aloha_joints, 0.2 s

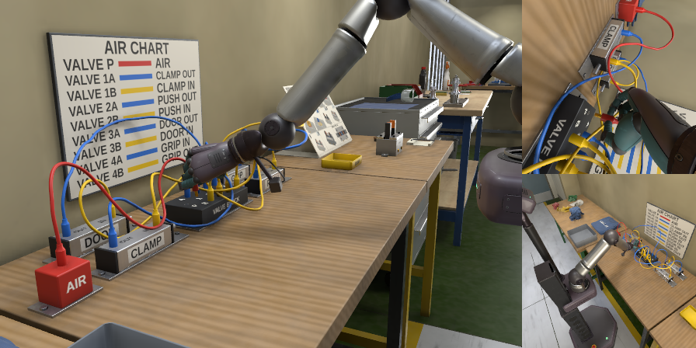R joints 3 55 22 90 2 -26 -95, 737 147 95, 79 -34 -52, 37 93 -6, 3, tips 17 34 106, 19 57 108, 7 45 62, -10 43 56, -22 42 51. Torso joints 723. Base. Camera 126 967 366, 45 -86 -24, -89 -46 -2
[0.049, 0.961, 0.389, 1.571, 0.039, -0.445, -1.650, 0.03, 0.017, 0.034, 0.106, 0.019, 0.057, 0.108, 0.007, 0.045, 0.062, -0.010, 0.043, 0.056, -0.022, 0.042, 0.051, 0.723, 0.000, 0.000, 0.000]

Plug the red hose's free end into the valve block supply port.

[0.025, 1.053, 0.372, 1.503, 0.027, -0.591, -1.655, 0.00, 0.019, 0.049, 0.097, 0.021, 0.041, 0.098, 0.007, 0.045, 0.062, -0.011, 0.043, 0.055, -0.021, 0.042, 0.050, 0.724, 0.000, 0.000, 0.000]
